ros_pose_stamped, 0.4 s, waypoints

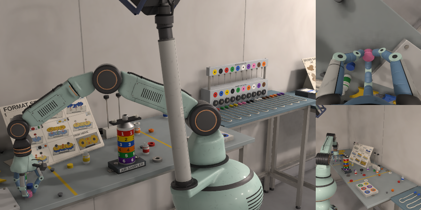R 407 485 869, 0 1 -100, 26 97 0, 23, tips 0 -19 145, 17 9 146, -17 10 146. Base. Camera -763 1107 1539, 63 -73 -27, -76 -65 -2
pose: {position: {x: 0.4073, y: 0.4849, z: 0.8689}, orientation: {x: -0.130, y: -0.992, z: -0.002, w: 0.003}}
gripper: {position: 0.0227}
thumb: {thumb_x: 0.0000, thumb_y: -0.0189, thumb_z: 0.1453}
index: {index_x: 0.0173, index_y: 0.0089, index_z: 0.1457}
middle: {middle_x: -0.0170, middle_y: 0.0096, middle_z: 0.1459}
base: {forward: 0.0000, left: 0.0000, turn_left: 0.000}

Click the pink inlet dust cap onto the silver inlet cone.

pose: {position: {x: 0.4072, y: 0.4850, z: 0.8690}, orientation: {x: -0.130, y: -0.992, z: -0.002, w: 0.003}}
gripper: {position: 0.0080}
thumb: {thumb_x: 0.0000, thumb_y: 0.0083, thumb_z: 0.1290}
index: {index_x: -0.0185, index_y: -0.0106, index_z: 0.1179}
middle: {middle_x: 0.0190, middle_y: -0.0104, middle_z: 0.1169}
base: {forward: -0.0001, left: 0.0007, turn_left: 0.000}
